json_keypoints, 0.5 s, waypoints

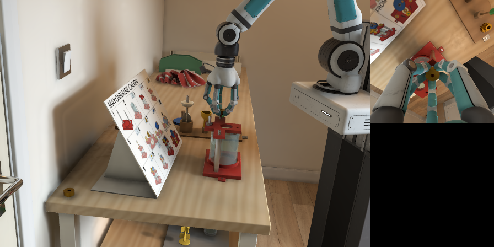R 426 -74 1017, 0 0 -100, -90 43 0, 24, tips 0 -20 146, 19 -6 147, 12 16 147, -12 16 147, -18 -6 146. Base. Camera 874 1173 1433, -24 -91 -34, -97 23 5
{"arm": {"points": [425.6, -74.3, 1137.4, 445.7, -83.3, 1017.4, 406.0, -64.6, 1017.4], "thumb": [0.0, -19.8, 146.3], "index": [19.1, -6.0, 146.8], "middle": [12.2, 16.1, 146.7], "ring": [-11.8, 15.9, 146.5], "little": [-18.4, -5.9, 146.0]}, "base": [0.0, 0.0, 0.000]}

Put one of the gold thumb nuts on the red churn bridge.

{"arm": {"points": [425.5, -74.3, 1128.9, 438.9, -80.2, 1008.9, 412.6, -67.8, 1008.9], "thumb": [0.0, -6.5, 139.0], "index": [-0.2, -0.2, 135.4], "middle": [1.0, 0.7, 136.1], "ring": [0.5, 1.3, 136.1], "little": [-2.3, -0.9, 137.0]}}
